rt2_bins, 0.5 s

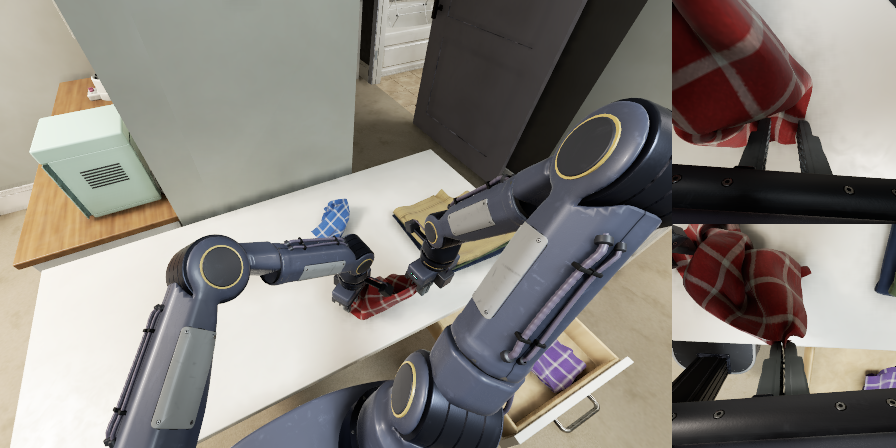R 285 -386 917, 0 1 -100, 13 -99 -1, 2. L 374 -241 813, 0 0 -100, -51 86 0, 26. Base. Head -26 49. Camera 42 -36 1577, 59 -29 -75, -44 -90 0

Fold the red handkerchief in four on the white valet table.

0 128 128 128 128 128 128 255 129 128 127 128 128 128 216 128 128 128 128 128
